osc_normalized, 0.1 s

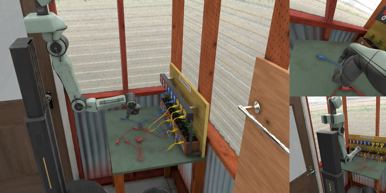R 504 107 78, -22 14 -97, 61 79 -3, 11, tips 22 35 129, 23 78 131, 8 52 89, -13 48 80. Base. Camera 287 -1622 1121, 17 88 -45, 98 -20 -2

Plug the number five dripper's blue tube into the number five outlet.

[-0.009, -0.006, -0.002, 0.003, -0.009, 0.017, 0.81, 0.000, 0.000, 0.000, 0.000, 0.000, 0.000, 0.000, 0.000, 0.000, 0.000, 0.000, 0.000, 0.000, 0.000, 0.000]
